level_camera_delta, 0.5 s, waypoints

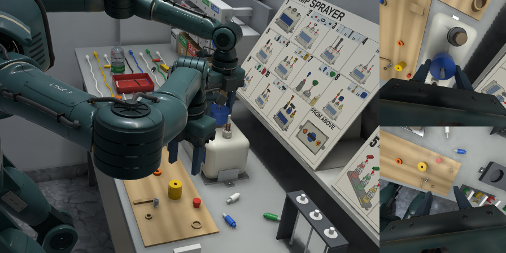R 25 524 741, 0 100 0, 79 0 -61, 52. L 115 535 1009, -1 100 0, 89 1 46, 57. Base. Camera 689, 4 50 86, 100 -7 0

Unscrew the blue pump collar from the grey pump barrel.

R504479473499500500500 L501499500501366498492 B500500500
